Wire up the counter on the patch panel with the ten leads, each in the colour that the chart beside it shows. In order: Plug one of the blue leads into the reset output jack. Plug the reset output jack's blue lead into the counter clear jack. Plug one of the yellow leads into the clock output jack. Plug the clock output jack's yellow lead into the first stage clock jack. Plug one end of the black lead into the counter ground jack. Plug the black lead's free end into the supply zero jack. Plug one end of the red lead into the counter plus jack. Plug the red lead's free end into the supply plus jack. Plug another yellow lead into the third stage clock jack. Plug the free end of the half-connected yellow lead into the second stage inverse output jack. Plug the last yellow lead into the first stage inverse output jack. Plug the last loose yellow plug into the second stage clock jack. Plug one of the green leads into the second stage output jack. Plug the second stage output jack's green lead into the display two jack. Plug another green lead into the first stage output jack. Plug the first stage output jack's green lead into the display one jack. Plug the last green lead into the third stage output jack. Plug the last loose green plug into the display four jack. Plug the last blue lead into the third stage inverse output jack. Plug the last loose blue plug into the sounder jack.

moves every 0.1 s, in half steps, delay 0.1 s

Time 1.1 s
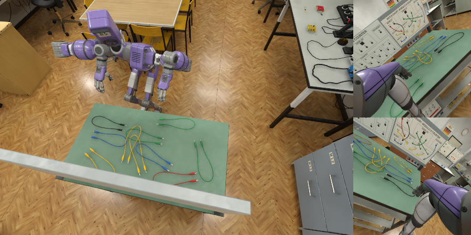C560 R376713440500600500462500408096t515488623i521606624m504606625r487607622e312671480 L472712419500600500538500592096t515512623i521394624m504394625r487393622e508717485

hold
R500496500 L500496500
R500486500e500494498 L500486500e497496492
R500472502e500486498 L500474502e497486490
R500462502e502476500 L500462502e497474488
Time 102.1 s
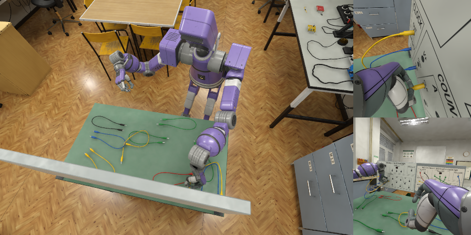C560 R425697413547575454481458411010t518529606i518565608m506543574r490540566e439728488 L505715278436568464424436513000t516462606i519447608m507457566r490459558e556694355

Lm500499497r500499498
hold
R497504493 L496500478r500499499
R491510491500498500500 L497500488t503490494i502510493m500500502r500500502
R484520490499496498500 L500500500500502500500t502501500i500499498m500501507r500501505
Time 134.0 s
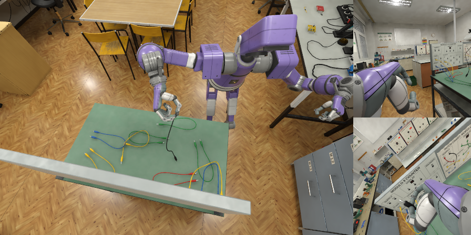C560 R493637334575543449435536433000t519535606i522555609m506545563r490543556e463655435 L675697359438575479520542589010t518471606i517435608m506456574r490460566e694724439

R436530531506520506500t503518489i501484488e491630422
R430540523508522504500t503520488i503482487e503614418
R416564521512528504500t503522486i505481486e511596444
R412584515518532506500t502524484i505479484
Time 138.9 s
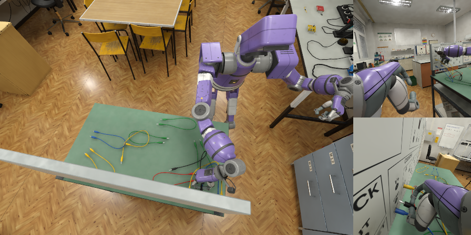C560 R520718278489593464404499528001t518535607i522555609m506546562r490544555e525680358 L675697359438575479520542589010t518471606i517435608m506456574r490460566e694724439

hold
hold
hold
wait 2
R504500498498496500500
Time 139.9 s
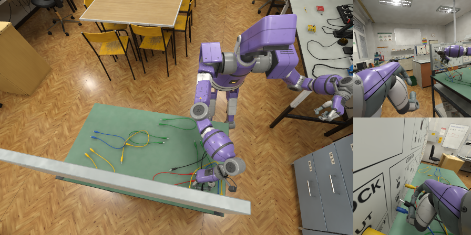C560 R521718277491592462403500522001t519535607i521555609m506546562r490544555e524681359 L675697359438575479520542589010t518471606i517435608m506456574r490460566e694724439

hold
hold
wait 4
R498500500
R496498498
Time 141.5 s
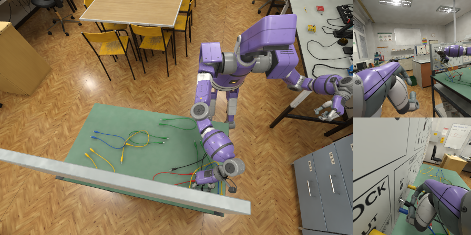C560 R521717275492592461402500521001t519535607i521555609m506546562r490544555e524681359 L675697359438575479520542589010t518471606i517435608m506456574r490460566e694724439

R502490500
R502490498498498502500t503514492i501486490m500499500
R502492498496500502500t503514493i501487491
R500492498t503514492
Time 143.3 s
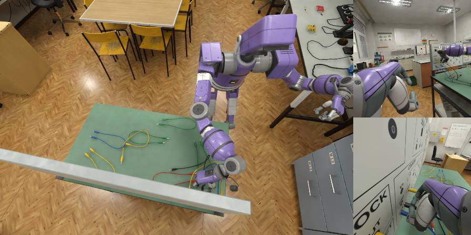C560 R521714274490589456402500521000t519535607i519556609m506545562r490544555e523680359 L675697359438575479520542589010t518471606i517435608m506456574r490460566e694724439

hold
hold
R500498494
hold
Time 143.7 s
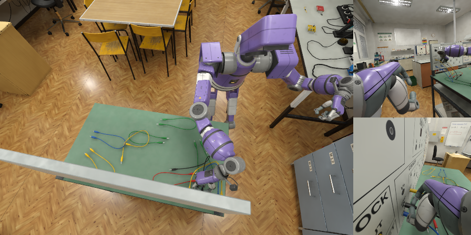C560 R520714272490587453402500521000t518536607i518556609m506545562r490544555e523681359 L675697359438575479520542589010t518471606i517435608m506456574r490460566e694724439

Rt504519488i505481486
R500500498t501508496i501492496
R502500502t500499500i500501500
R504500510
R506502520t500498500i500502500e478500504
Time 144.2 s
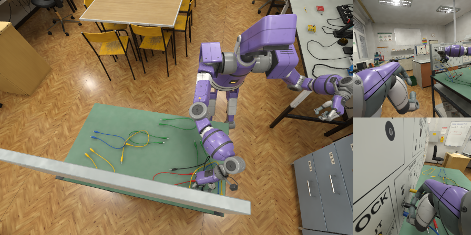C560 R520714273490587452402500521000t518535607i518556609m506545562r490544555e522681359 L675697359438575479520542589010t518471606i517435608m506456574r490460566e694724439

R502504520t500497500i500502500e478502506
R500504516t500494501i499506499m500500501r500499501
Rt499497500m500499505r500498505
R500502502t500499499m500499506
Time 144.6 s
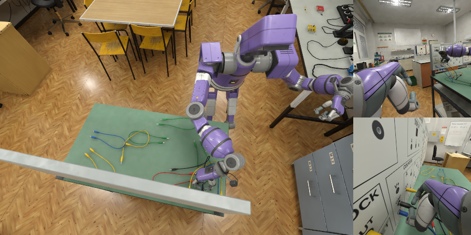C560 R521714276490587452402500521005t518532607i518559609m506545563r490544556e518682360 L675697359438575479520542589010t518471606i517435608m506456574r490460566e694724439

Rt500501499i500501499m500500506r500499505
Rt500505499i501494499m500500508r500498507
Ri501495500
Rt500504500i501495500
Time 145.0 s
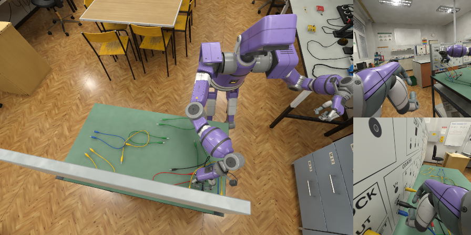C560 R521715277490587452402500521007t518531606i518562608m506544570r490541562e518682361 L675697359438575479520542589010t518471606i517435608m506456574r490460566e694724439

Rt500502500i501495500
Ri500495500
Rt500502500i500495500
Rt500503500i500496500
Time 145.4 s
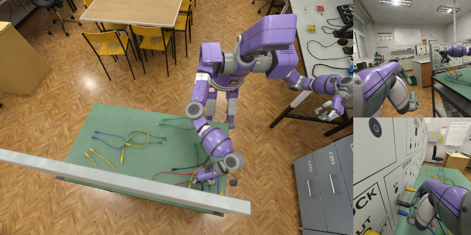C560 R521715277490587452402500521000t518535606i519555608m506544574r490540566e518682361 L675697359438575479520542589010t518471606i517435608m506456574r490460566e694724439

Rt500500499i500498499
Rt501508496i502491495m500500498r500501498
Rt502514491i503486490m500500497r500500497
R500500498t502517490i503484489m500500497
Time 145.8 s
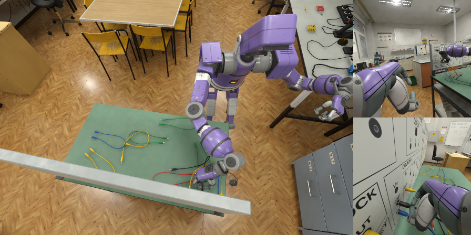C560 R521714277490587452402500521000t518536606i519553608m506544574r490540566e518682361 L675697359438575479520542589010t518471606i517435608m506456574r490460566e694724439

R498500490m500500497r500500497
R498500484t502513493i503487491m500500497r500500497
R496500480i503486491m500500497
R494500476t503515492i503485490m500500497r500501497
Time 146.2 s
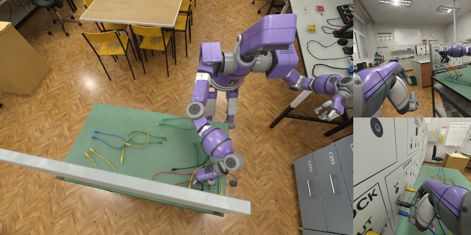C560 R521715276490587453402500521000t516537605i519553608m506544570r490540562e519682360 L675697359438575478520542589010t518471606i517435608m506456574r490460566e694724439

R494502476t504516490i504483488m500500497
R494500476m500500497r500501497
R494502474m500500497r500501497
Rm500500497
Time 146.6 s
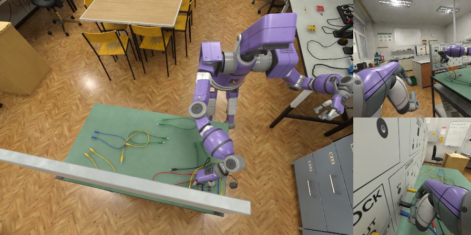C560 R521714275490588453402500521000t516537605i519553608m507544566r490541559e521681360 L675697360438575478520542588010t518471606i517435608m506456574r490460566e694724439

hold
Rm500501498r500501499
R494502482t503515492i503485490m500501500r500501500 L494504490502500500500
R498500494t502507497i501494495m500501503r500499503 L484504490506500502500
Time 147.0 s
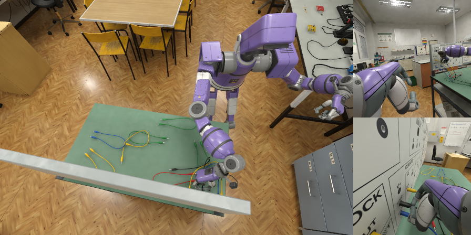C560 R521714275489587453402500521000t516537605i519553608m507544563r490542556e521681360 L675697360438575478520542588010t518471606i517435608m506456574r490460566e694724439

R500500500t502497501i500506499m500498506r500499505 L468508484512496502500
R500500500t502492501i499511499m500499509r500497507 L448512475518492502500
Rt501491502i498512500r500498507 L430514465526488504500
Rt500493501i499508501m500500505r500499505 L412518455536484504500
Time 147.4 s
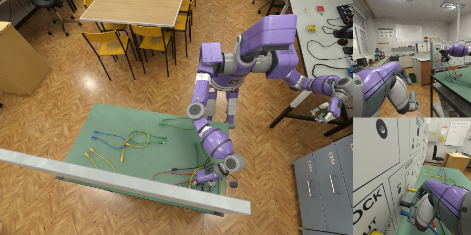C560 R521714275490587452402500521000t518535606i519558607m507543569r490541561e519682360 L669699356437576483517535592010t518471606i517435608m506456574r490460566e695723438

R500498504t500498500i500502500 L403520449542480502500
R502492512i500499500m500500502 L405520451540478500500
R504488518i500499500 L414518455536480498500e533428428
R506480530 L418516459530478494500e511448410
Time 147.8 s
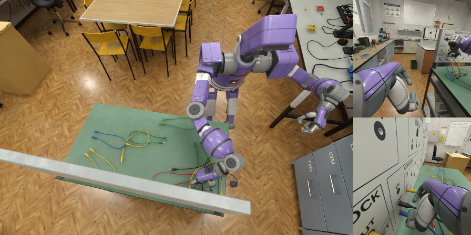C560 R521714276490587452402500521010t518529607i518565607m507543574r490540566e518682360 L650703347437578497504507600010t518471606i517435608m506456574r490460566e703711430

R508472542 L420516459524476490500e481482392
R507466550496498496500 L418518457520476486500e453508380
R493470556484492482500 L406518455512476482500e429520373
R477474564470484466500e383522569 L395518451504472480500
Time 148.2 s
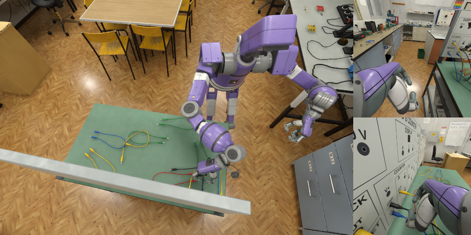C560 R523708284491587451402501520010t518529606i518565608m507543574r490540566e511682363 L633707338443582503488488598010t518471606i517435608m506456574r490460566e701706408

R469484566458484460500e377532591 L392520453492470480500
R471486566450488463500e387536605 L388522453480470482500
R477494564444492469500e399532615 L387524453474472486500
R481500562440494475500e417530619 L394524455470474490500
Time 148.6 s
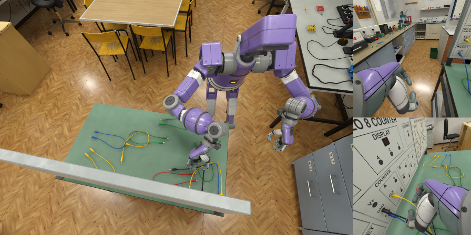C560 R517703298519563425405533503010t518529606i518565608m507543574r490540566e481690386 L607713325457589486464497593010t518471606i517435608m506456574r490460566e674711380

R485502552444498487500e443532601 L422516467476482494500
R488504544452500499500e467536580 L450512481484492498500
R494502538458500504500e487552566 L472510486492496500500
R492502540458498510500e497566574 L482506490494498500500
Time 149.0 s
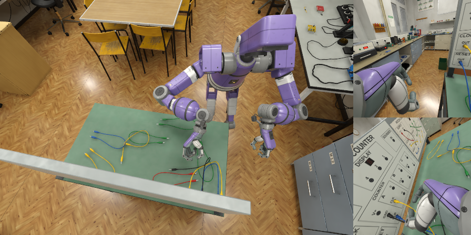C560 R514702307525532409409539489010t518529606i518565608m507543574r490540566e473695401 L593715318463587469454512588010t518471606i517435608m506456574r490460566e663713375

R488506542456496520500e505574586
R484504546454492530500e509570600 L498500498
R485504550456486540500e509556612
R485502550460482546500e513544620
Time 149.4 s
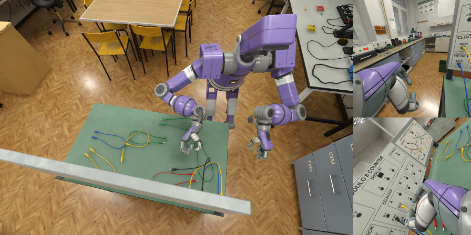C560 R512701316527505404405521475010t518529606i518565608m507543574r490540566e473709419 L591716317463587466454514587010t518471606i517435608m506456574r490460566e661714375

R485500550469476552500e519532624
R483500548477470556500e527524620
R482500546487466558500e533520610
R482500544493466556500e541524592
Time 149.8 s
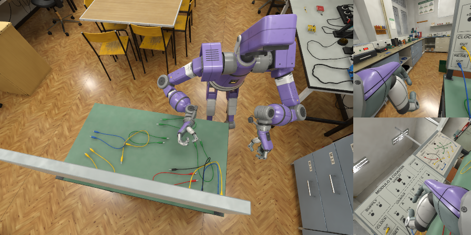C560 R510700327545495411412479457010t518529606i518565608m507543574r490540566e476716444 L591716317463587467454514588010t518471606i517435608m506456574r490460566e661714375

R480498542499464556500e541524570 L500500500
R482498542507460554500e524506548
R484492544511460552500e490468530
R486488544515458550500e460430520
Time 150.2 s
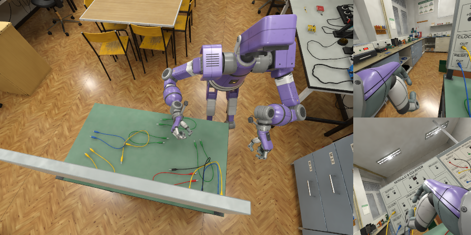C560 R507700337565516426442448438010t518529606i518565608m507543574r490540566e482718460 L591716317463587467454514588010t518471606i517435608m506456574r490460566e661714375

R490488542519458548500e446406511
R492486544521456548500e450404503
R492484546523458548500e462418494
R490484546524462544500e472434488
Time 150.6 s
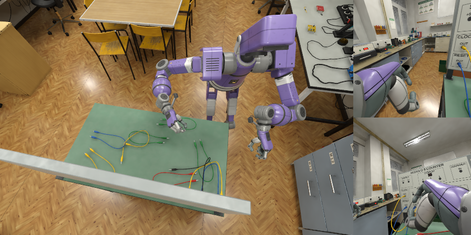C560 R505699347572549451485442420010t518529606i518565608m507543574r490540566e472701463 L591716317463587467454514588010t518471606i517435608m506456574r490460566e661714375

R492488540522470536500e480450486
R494492530518478526500
R496496516510488514500
R498500504
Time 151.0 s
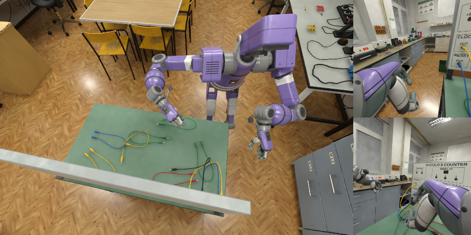C560 R503698357563574477519456412010t518529606i518565608m507543574r490540566e468689460 L591716317463587467454514587010t518471606i517435608m506456574r490460566e661714375

hold
hold
B500499497
B499494486
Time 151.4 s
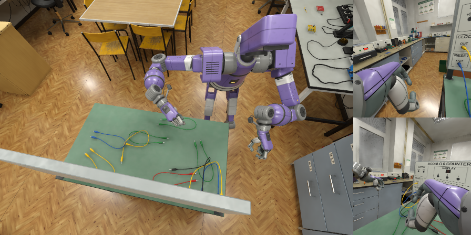C560 R502698358562575479521458412010t518529606i518565608m507543574r490540566e467689460 L591716317463587467454514587010t518471606i517435608m506456574r490460566e661714375

B497486468
B495479452
B495475444
B495475445
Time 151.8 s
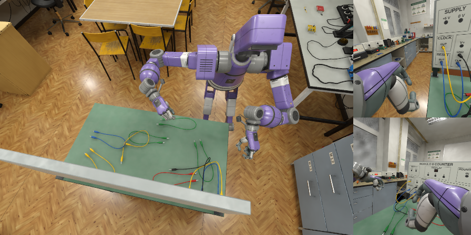C560 R486698368560575472512458410010t518529606i518565608m507543574r490540566e463689471 L570716319459587471463514592010t518471606i517435608m506456574r490460566e649714370

B496480454
B497487471
B499494486
B501494484
